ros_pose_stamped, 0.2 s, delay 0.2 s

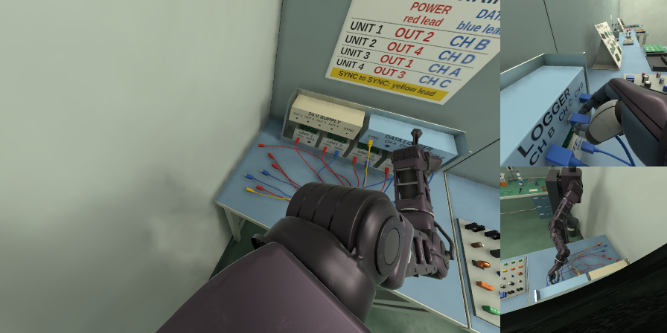R -58 -750 1032, 21 -72 -66, -95 -32 5, 4, tips 10 29 103, 13 54 105, 6 38 53, -8 36 47, -18 35 43. Base. Head -45 55. Camera 99 -53 1526, 41 -40 -82, -71 -71 0
pose: {position: {x: -0.0579, y: -0.7499, z: 1.0321}, orientation: {x: 0.747, y: -0.524, z: 0.319, w: 0.257}}
gripper: {position: 0.0042}
thumb: {thumb_x: 0.0099, thumb_y: 0.0289, thumb_z: 0.1033}
index: {index_x: 0.0127, index_y: 0.0537, index_z: 0.1054}
middle: {middle_x: 0.0059, middle_y: 0.0376, middle_z: 0.0527}
ring: {ring_x: -0.0082, ring_y: 0.0360, ring_z: 0.0474}
little: {little_x: -0.0180, little_y: 0.0347, little_z: 0.0430}
base: {forward: 0.0000, left: 0.0000, turn_left: 0.000}
head: {pan: -0.784, tilt: 0.961}

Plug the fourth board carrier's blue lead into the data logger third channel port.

pose: {position: {x: -0.0577, y: -0.7512, z: 1.0320}, orientation: {x: 0.747, y: -0.524, z: 0.318, w: 0.257}}
gripper: {position: 0.0094}
thumb: {thumb_x: 0.0104, thumb_y: 0.0259, thumb_z: 0.1032}
index: {index_x: 0.0128, index_y: 0.0571, index_z: 0.1054}
middle: {middle_x: 0.0058, middle_y: 0.0377, middle_z: 0.0527}
ring: {ring_x: -0.0083, ring_y: 0.0361, ring_z: 0.0473}
little: {little_x: -0.0178, little_y: 0.0347, little_z: 0.0429}
head: {pan: -0.782, tilt: 0.961}
